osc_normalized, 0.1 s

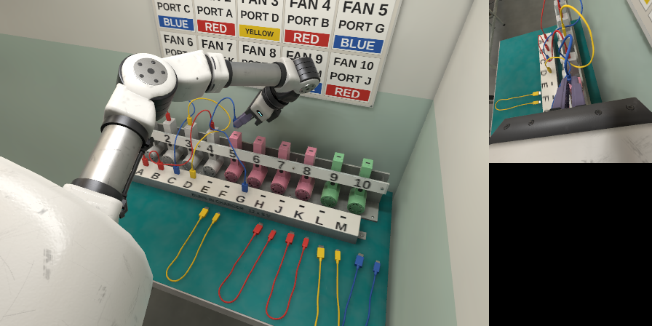R 864 53 200, -3 70 -71, 100 4 0, 7. Base. Camera 186 -261 691, 69 31 -65, 40 -92 -1

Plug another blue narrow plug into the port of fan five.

[0.003, 0.000, -0.014, 0.000, 0.000, 0.000, 1.00, 0.000, 0.000, 0.000]
